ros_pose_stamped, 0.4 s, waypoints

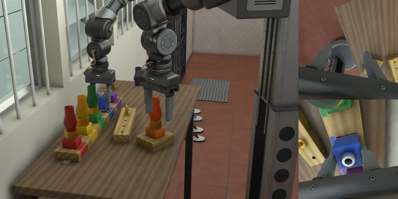R 562 -142 881, 0 0 -100, 94 -35 0, 49. L 409 369 1031, 0 0 -100, 60 -80 0, 67. Base. Camera 579 1465 1511, -12 -92 -37, -99 13 -1
right_pose: {position: {x: 0.5622, y: -0.1420, z: 0.8814}, orientation: {x: -0.820, y: -0.572, z: -0.002, w: 0.001}}
right_gripper: {position: 0.0495}
left_pose: {position: {x: 0.4086, y: 0.3688, z: 1.0306}, orientation: {x: -0.949, y: -0.316, z: 0.001, w: 0.002}}
left_gripper: {position: 0.0675}
base: {forward: 0.0000, left: 0.0000, turn_left: 0.000}

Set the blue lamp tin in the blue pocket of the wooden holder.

right_pose: {position: {x: 0.5627, y: -0.1431, z: 0.8530}, orientation: {x: -0.821, y: -0.571, z: -0.002, w: 0.001}}
right_gripper: {position: 0.0396}
left_pose: {position: {x: 0.4086, y: 0.3687, z: 1.0306}, orientation: {x: -0.949, y: -0.316, z: 0.001, w: 0.002}}
